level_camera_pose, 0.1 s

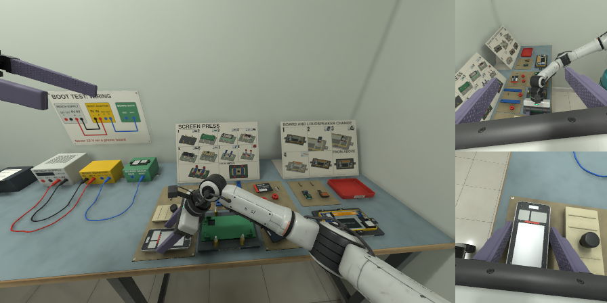R -203 480 303, -64 77 -4, -7 0 100, 72. L -267 35 270, 89 38 24, 27 -3 -96, 128. Base. Camera 506, 0 48 88, 100 0 0
R449620326436577496493500600072 L433509317589538524527497404128 B500500500

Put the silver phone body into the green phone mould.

R449620326436577495493501600067
